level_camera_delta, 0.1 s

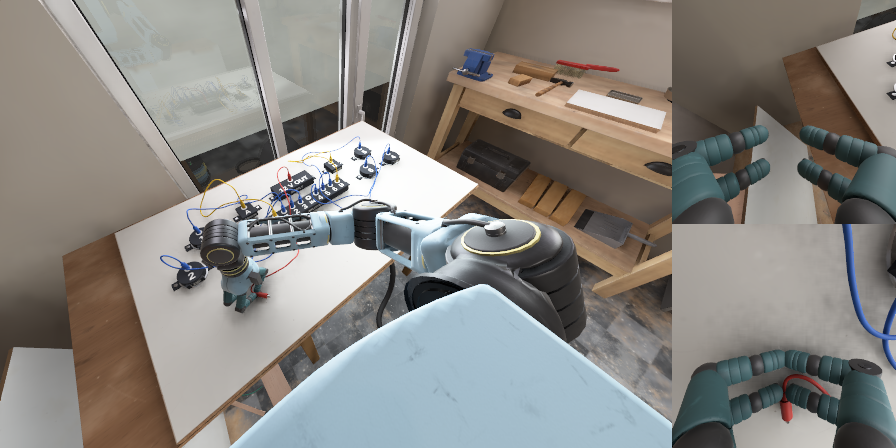R -225 577 218, -4 100 -8, 31 9 95, 0, tips 19 -5 109, 19 6 108, -19 9 108, -19 -9 108. L -562 405 -14, -50 62 60, 85 23 47, 26, tips 19 21 109, 19 -21 109, -19 -21 109, -19 21 109. Base. Head -40 52. Camera 587, 0 79 62, 100 0 0

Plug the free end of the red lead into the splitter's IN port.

R501506501500500499501t500514488i500481482m500482484r500518483 L500500501500500500501t500500500i500501500m500500500r500499500 B500500500
